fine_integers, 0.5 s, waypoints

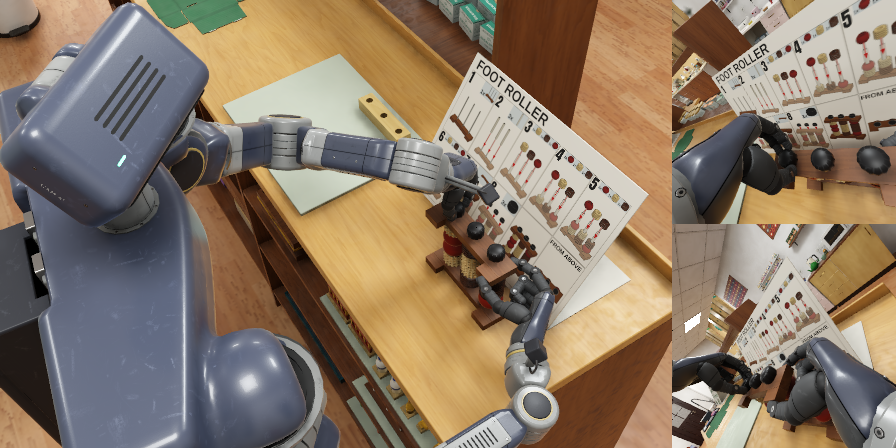R 512 1 996, -12 99 0, 99 12 -1, 33, tips 15 13 124, 15 78 125, 6 45 63, -10 43 56, -22 42 51. L 509 137 1021, 0 1 -100, -83 -56 -1, 22, tips 16 -29 123, 23 -65 125, 5 -66 124, -10 -40 63, -21 -39 56. Base. Camera 90 -535 1972, 18 60 -78, 91 -40 -10
51222,59,99616,-11193,-12607,-11136,3311,1477,1302,12431,1485,7754,12511,616,4473,6265,-995,4285,5594,-2181,4171,5082,50863,13660,102113,-27709,14672,-3,2160,1584,-2884,12335,2344,-6521,12486,548,-6565,12410,-981,-4003,6255,-2128,-3924,5624,0,0,0

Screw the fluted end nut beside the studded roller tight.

51165,118,99634,-11178,-12632,-11123,1788,1649,4404,11729,1846,4802,11733,617,4475,6256,-1006,4309,5575,-2136,4152,5126,50864,13767,102108,-17167,26291,52,677,1681,-4956,11704,2228,-5418,12168,587,-5589,12135,-977,-4003,5863,-2081,-4010,5283,3,-1,-1
